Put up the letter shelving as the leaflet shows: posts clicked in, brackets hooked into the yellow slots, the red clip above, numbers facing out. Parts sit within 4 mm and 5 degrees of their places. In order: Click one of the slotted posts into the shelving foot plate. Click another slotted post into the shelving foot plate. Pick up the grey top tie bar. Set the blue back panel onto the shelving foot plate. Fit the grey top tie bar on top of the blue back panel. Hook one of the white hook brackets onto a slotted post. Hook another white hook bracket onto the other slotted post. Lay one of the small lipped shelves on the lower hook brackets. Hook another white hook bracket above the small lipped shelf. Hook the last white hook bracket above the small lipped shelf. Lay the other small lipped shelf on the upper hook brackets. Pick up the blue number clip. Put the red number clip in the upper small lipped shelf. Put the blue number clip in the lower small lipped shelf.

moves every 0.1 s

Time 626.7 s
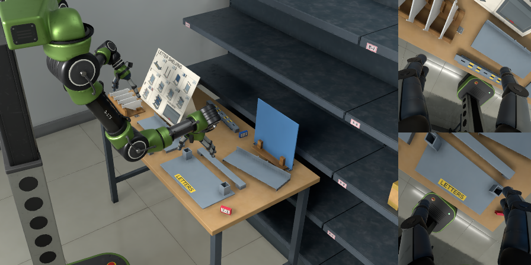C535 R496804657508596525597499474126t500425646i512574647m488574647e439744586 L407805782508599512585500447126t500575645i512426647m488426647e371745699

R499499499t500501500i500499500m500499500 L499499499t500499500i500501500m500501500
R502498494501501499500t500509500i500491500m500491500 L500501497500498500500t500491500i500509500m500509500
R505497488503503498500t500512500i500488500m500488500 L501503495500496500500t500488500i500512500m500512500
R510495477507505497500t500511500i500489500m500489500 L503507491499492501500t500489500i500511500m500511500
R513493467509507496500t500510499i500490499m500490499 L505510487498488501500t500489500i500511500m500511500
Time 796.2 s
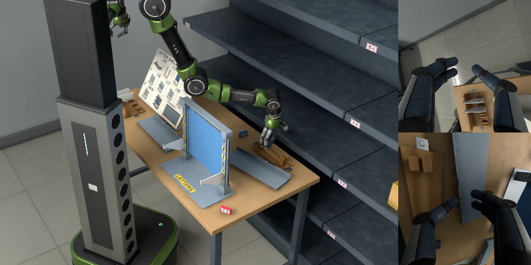C535 R575829696476593472437463431023t500479645i512519647m488519647e495745697 L380776894457584533590537524025t500522646i512480646m488480646e369741789

R488536496
R491528497500502501500
R495517498
hold
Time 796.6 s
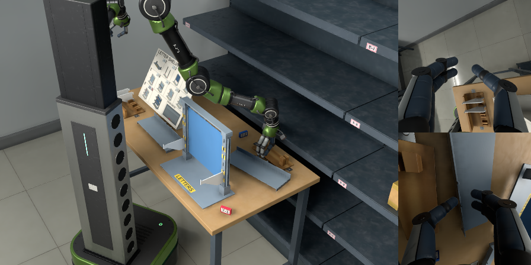C535 R573838695474593473436462433023t500479645i512519647m488519647e497744697 L380776894457584533590537524025t500522646i512480646m488480646e369741789

hold
R499500500
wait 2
R499508500
R499516499
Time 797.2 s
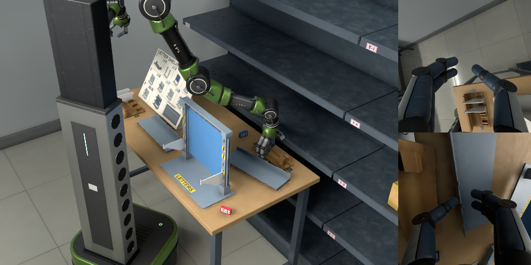C535 R573839695474593473436462433023t500479645i512519647m488519647e497744697 L380776894457584533590537524025t500522646i512480646m488480646e369741789

R498522499
R499523499
R499519499500499499500
R499515500
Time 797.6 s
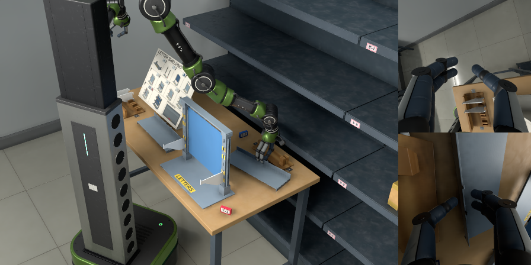C535 R572845695474593473436462433023t500479645i512519647m488519647e503741697 L380776894457584533590537524025t500522646i512480646m488480646e369741789

R499509500
hold
hold
hold
hold
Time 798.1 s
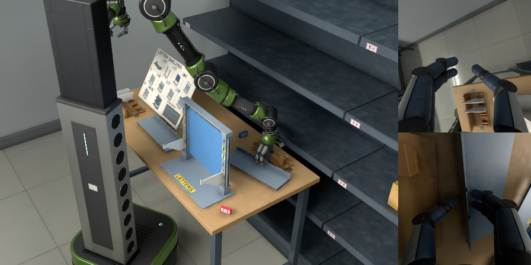C535 R573849695475593472437463432023t500479645i512519647m488519647e505740697 L380776894457584533590537524025t500522646i512480646m488480646e369741789

Rt500503501i500495500m500496500
Rt500504501i500494500m500495500
Rt500505500i500494500m500495500
Rt500506500i500494500m500495500
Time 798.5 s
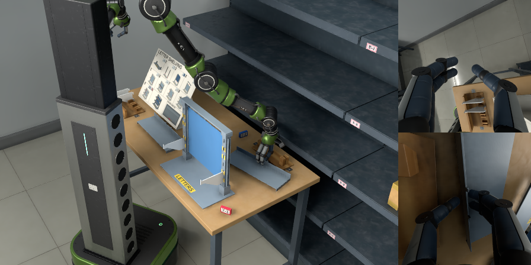C535 R573849695475593472437463432014t500483646i512514647m488515647e505740697 L380776894457584533590537524025t500522646i512480646m488480646e369741789

Rt500506500i500494500m500495500
Rt500505500i500494500m500495500
Rt500506500i500494500m500494500
Rt500506500i500495500m500494500
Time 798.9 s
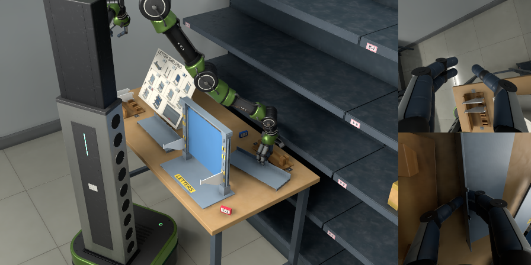C535 R573849695475593472437463432003t500489646i512508647m488510647e505740697 L380776894457584533590537524025t500522646i512480646m488480646e369741789

Rt500501499i500498499m500497499
Rt500511494i500490495m500492496
Rt500521487i500482490m500485491
Rt500528482i500477487m500479488
R499498499t500526484m500480489
R499494500499500501500
R499489500497500503500
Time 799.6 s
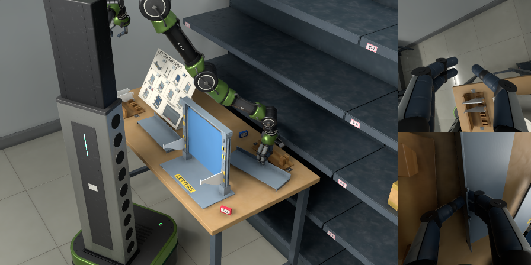C535 R573849695475593472436462432000t500492644i512507646m488506646e505740697 L380776894456584533590537524025t500522646i512480646m488480646e369741789

R500481500494500505500
R500475501492501507500
R501472501491501508500
R500472501492500508500t500523486i500476487m500478488
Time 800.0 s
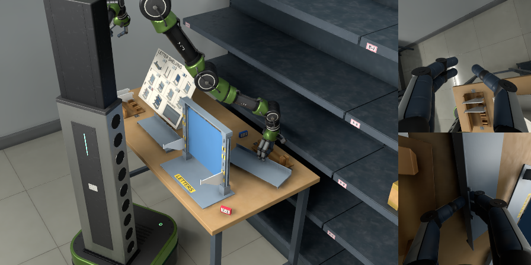C535 R573842695469589466439454436000t500493643i512507647m488508646e505740698 L380776894456584533590537524025t500522646i512480646m488480646e369741789

R500479501494500506500
R499487500
hold
hold
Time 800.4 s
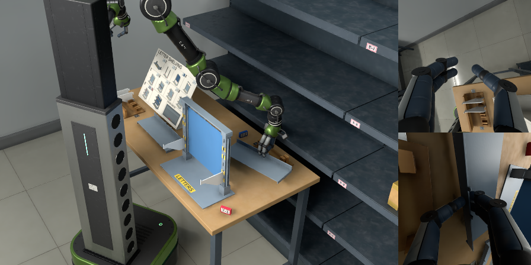C535 R573838695464585462441448438000t500493643i512507647m488508646e507739700 L380776894456584533590537524025t500522646i512480646m488480646e369741789

hold
hold
R501494495499500501500
R503489490
R506482482
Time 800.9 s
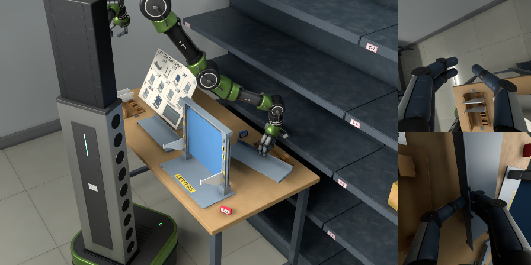C535 R574836693464585461442447438000t500493643i512507647m488508646e507739699 L380776894456584533590537524025t500522646i512480646m488480646e369741789

R508475474500500501500t500522487i500475486m500478487
R510468465
R512461458500500502500
R513456453
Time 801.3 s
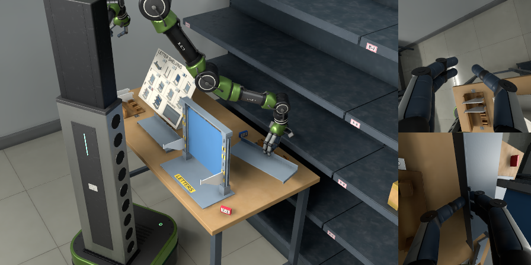C535 R577826682463585462442447438000t500493643i512507647m488508646e506739695 L380776894456584533590537524025t500522646i512480646m488480646e369741789

R514452451499501502500
R514451450
R514450450
R512450450
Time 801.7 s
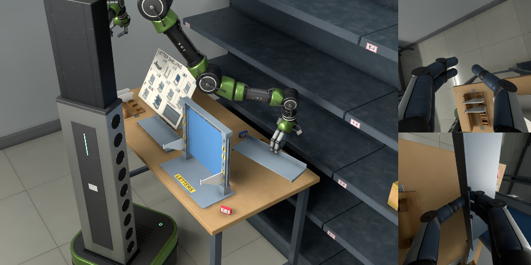C535 R582811667462584462442446439000t500493643i512507647m488508646e508737689 L380776894456584533590537524025t500522646i512480646m488480646e369741789

R512450450
R511449450
R510449450t500522488i500475485m500477487
R510448450
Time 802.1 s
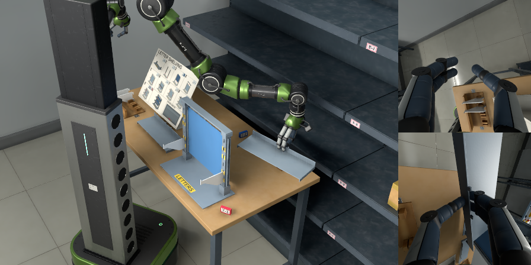C535 R586796650462584462442446439000t500493643i512507647m488508646e512734683 L380776894456584533590537524025t500522646i512480646m488480646e369741789

R510449450
R510448450
R509448451500500500500
R508448451
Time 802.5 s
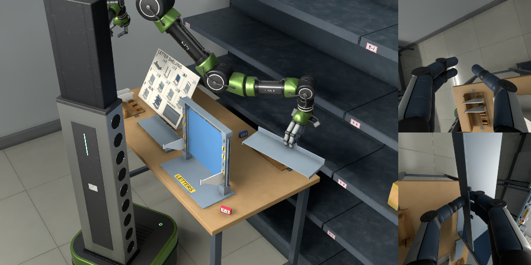C535 R589780635462584462442446439000t500493643i512507647m488508646e518728675 L380776894456584533590537524025t500522646i512480646m488480646e369741789

R507449452
R506451454499500499500
R506454457
R505458462499499499500
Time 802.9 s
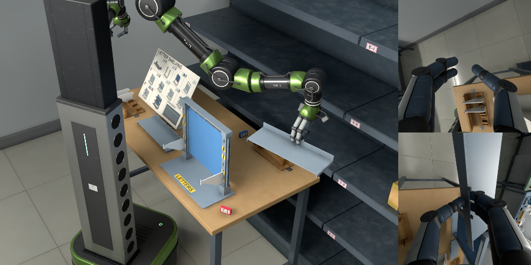C535 R591765620463585462442447439000t500493643i512507647m488508646e523720667 L380776894456584533590537524025t500522646i512480646m488480646e369741789

R503463467t500521489
R502470474
R501476480
R500484488
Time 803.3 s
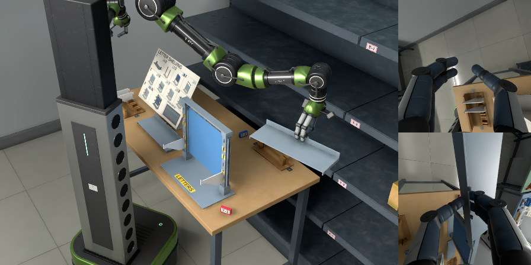C535 R593756612463585461442447438000t500493644i512507647m488508646e526713661 L380776894456584533590537524025t500522646i512480646m488480646e369741789

R499491493
hold
hold
hold
hold
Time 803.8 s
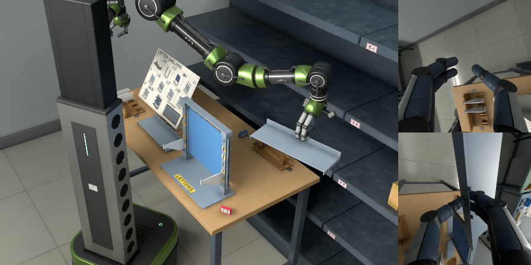C535 R593755611463585461442447438000t500493644i512507647m488508646e527711660 L380776894456584533590537524025t500522646i512480646m488480646e369741789

B497504499
B493510496
B487518493
R494496499500500499500i500474484m500476486 B482525490
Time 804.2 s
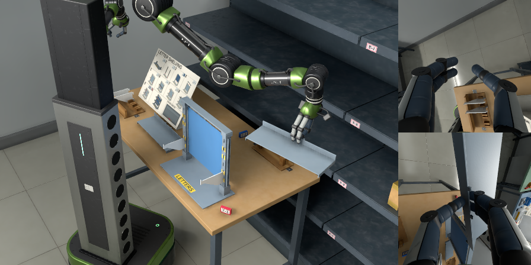C535 R588755608463584461442446439000t500493644i512507647m488508646e521712658 L379776894456584533590538523025t500522646i512480646m488480646e365741789

R494495499 B477532487
B473538484
B470544482
B467548481
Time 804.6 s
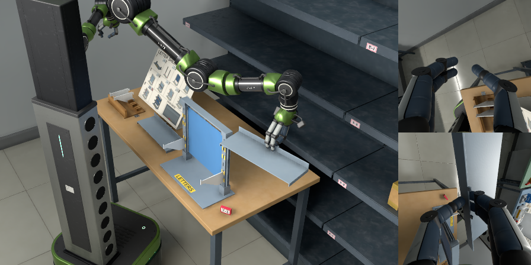C535 R560755595462585464438447442000t500493644i512507647m488507646e500712650 L365776891459584535591537518025t500522646i512480646m488480646e350741787

B464552479
Rt500520490 B461555478
B460558477
B459559477
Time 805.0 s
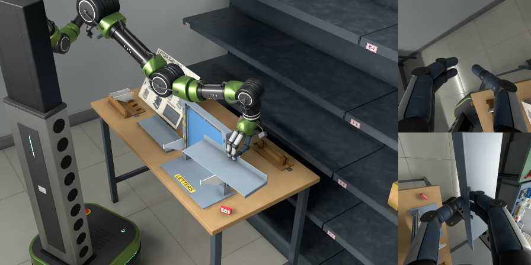C535 R524755580459585466434447446000t500493644i512507647m488507646e469712639 L350776889461584538592537512025t500522646i512480646m488480646e327741786

B459559476
B460558477
B461556477
B463553479
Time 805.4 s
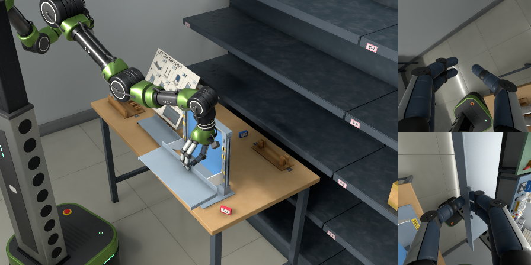C535 R486754568457585469431447451000t500493644i512507647m488507646e435712630 L333776887464584540593537506025t500522646i512480646m488480646e304741787

B466549480
B469545482
B472540484
B476534487
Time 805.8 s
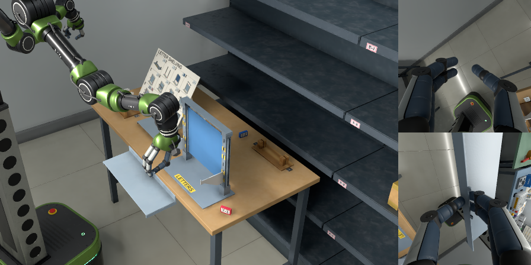C535 R460755561456585471429447454000t500493644i512507647m488507646e408711625 L321776887466584542593537502025t500522646i512480646m488480646e285741789

B481527489
B486519492
B492512495
B497505498
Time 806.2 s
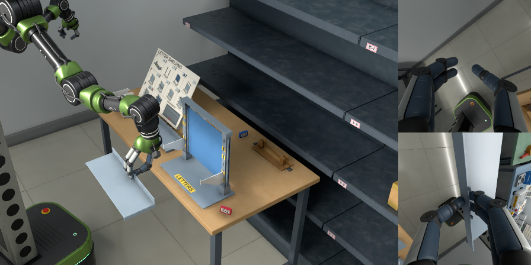C535 R444754558455585472427447456000t500493644i512507647m488507646e395711623 L315776887467584543593537499025t500522646i512480646m488480646e277741790

hold
hold
hold
hold
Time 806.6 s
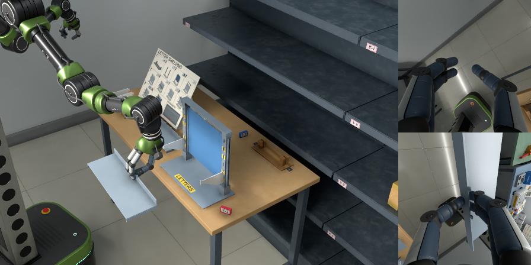C535 R446755558455585472428447456000t500492644i512507647m488507646e395711623 L316776887467584543593537499025t500522646i512480646m488480646e277741790

hold
hold
Rt500520491i500473483m500476485
hold
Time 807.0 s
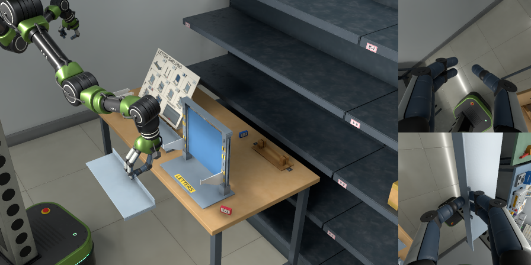C535 R445755558455585472427447456000t500492644i512507647m488507646e394712623 L315776887467584543593537499025t500522646i512480646m488480646e276741790

hold
hold
hold
hold
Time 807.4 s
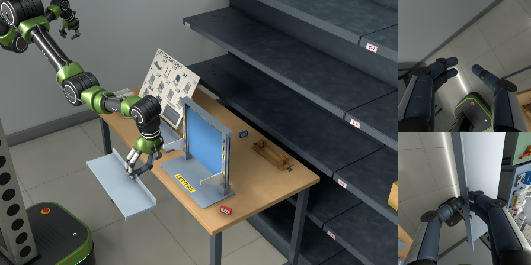C535 R445755558455585472428447456000t500492645i512506647m488507646e394712623 L316776887467584543593537499025t500522646i512480646m488480646e276741790

R499500503500497500500
R501502507500494500500
R503506512499489500500
R504508515499485500500
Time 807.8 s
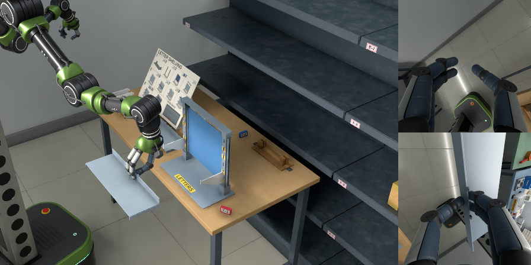C535 R446756560457585469431447451000t500492645i512506647m488507646e394713625 L315776887467584543593537499025t500522646i512480646m488480646e276741790

R505511520499481500500
R506512523500478500500
R506514525500477500500
R506514526500476500500
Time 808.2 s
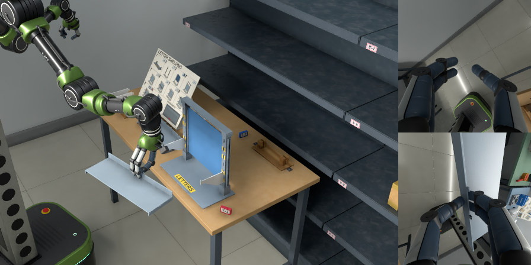C535 R448760566465585461442447438000t500492645i512506647m488507646e392720631 L315776887467584543593537499025t500522646i512480646m488480646e276741790

R507514526499476500500
R507514526499476500500
R507514526499475500500
R507514526499475500500
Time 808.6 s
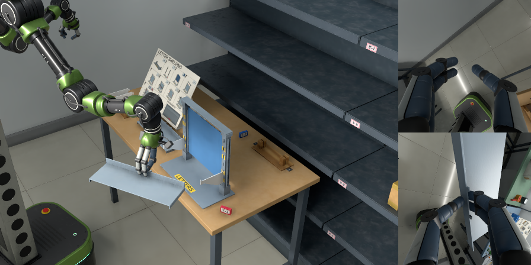C535 R452766575479585451464447423000t500492645i512506647m488507646e389727637 L315776887467584543593537499025t500522646i512480646m488480646e276741790

R506514526500475499500
R506514526500476499500
R505515525499476499500
R505515525499476499500
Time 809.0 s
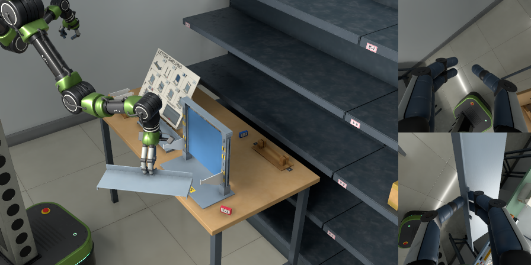C535 R455771582492585448482447417000t500492645i512506646m488507646e386733643 L315776887467584543593537499025t500522646i512480646m488480646e276741790

R505514526499475499500
R505514525499475499500
R505514526499475499500
R505513525499476499500
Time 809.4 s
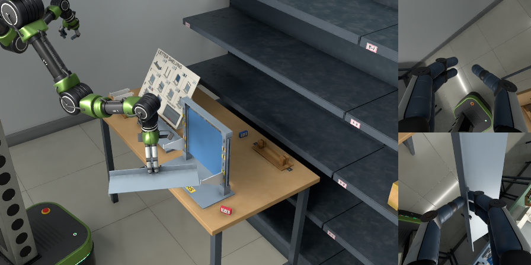C535 R458776591510584447508446416000t500492645i512506646m488507646e382737649 L315776887467584543593537499025t500522646i512480646m488480646e276741790

R504513525499476500500
R504512526499476500500
R504512526499475500500
R503512526499475499500
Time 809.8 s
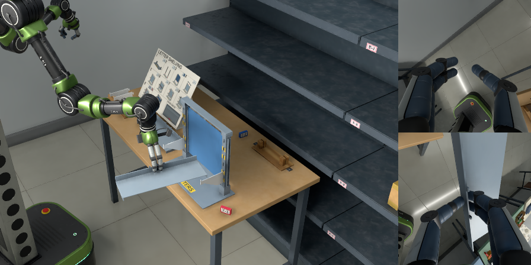C535 R460780598522584450528446421000t500492645i512506646m488507646e378740653 L315776887467584543593537499025t500522646i512480646m488480646e276741790

R504512526499475499500
R503512526500476499500
R504511526500476500500
R504511526500476500500
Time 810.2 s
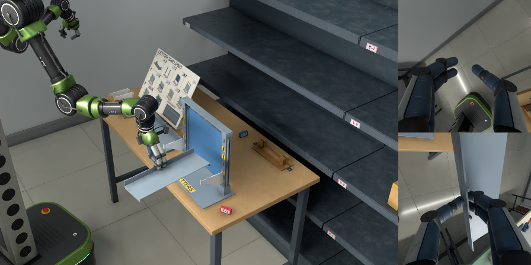C535 R462785608536584459550446433000t500492645i512506646m488507646e375743657 L315776887467584543593537499025t500522646i512480646m488480646e276741790

R504511526500475500500
R504511526499475499500
R503511526499475499500
R502511526499475499500
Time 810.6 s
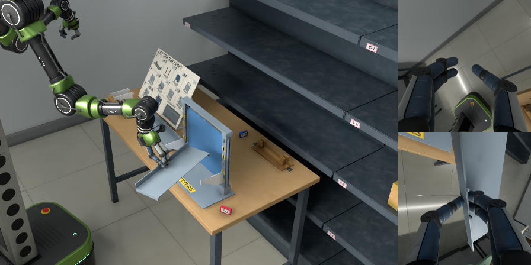C535 R464789615545584469565445447000t500492645i512506646m488507646e372744659 L315776887467584543593537499025t500522646i512480646m488480646e276741790

R503510525500476499500
R503510525500476499500
R503511525500476499500
R502511525499475499500
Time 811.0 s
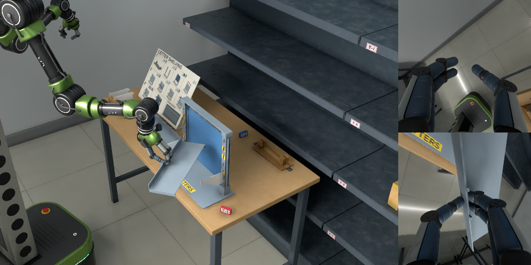C535 R466794625553583484578445469000t500492645i512506646m488507646e371745661 L315776887467584543593537499025t500522646i512480646m488480646e276741790

R502511525499475499500
R502511525499475499500
R503511525499476499500
R503511525499476499500
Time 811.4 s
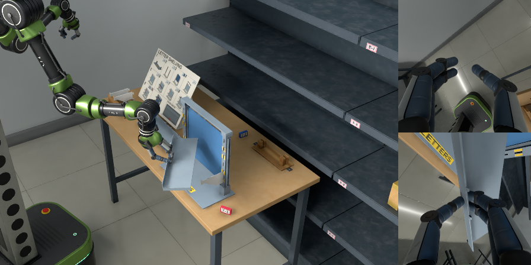C535 R468798633556583498583444492000t500492645i512506646m488507646e370746663 L315776887467584543593537499025t500522646i512480646m488480646e276741790

R504511526499475499500
R504511526499475499500
R505511527499475498500
R505511528499476498500
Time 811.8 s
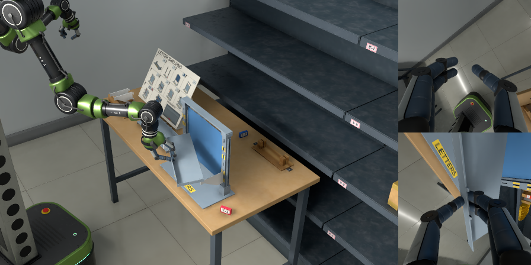C535 R470802642555583513581444516000t500492645i512506646m488507646e371746664 L315776887467584543593537499025t500522646i512480646m488480646e276741790

R506511528500476498500
R506510529500476499500
R506510527499478499500
R507510525499480499500
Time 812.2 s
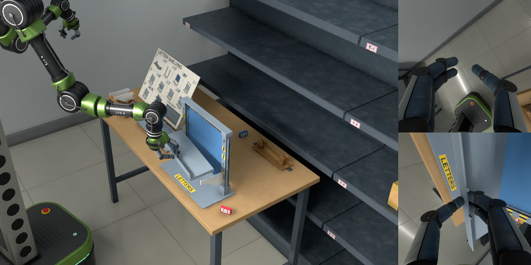C535 R472806652550583526574444537000t500492645i512506646m488507646e373745666 L315776887467584543593537499025t500522646i512480646m488480646e276741790

R509513523499485499500
R513515520500490499500
R513515516
R511513511
